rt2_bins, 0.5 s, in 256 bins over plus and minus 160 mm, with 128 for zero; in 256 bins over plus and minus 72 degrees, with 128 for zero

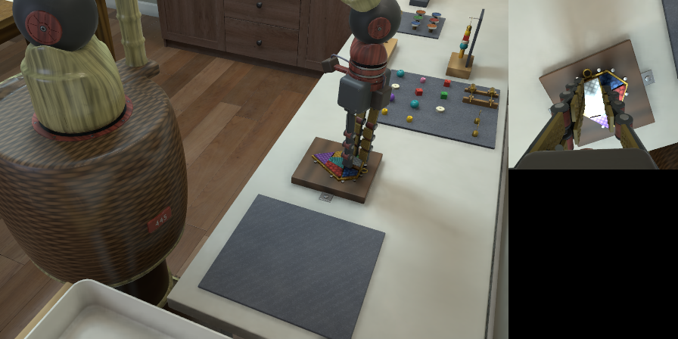R 453 307 54, 1 0 -100, -14 -99 -1, 25. Camera 742 -411 640, -46 61 -64, 80 60 0

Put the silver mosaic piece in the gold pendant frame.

0 127 128 125 128 128 127 218
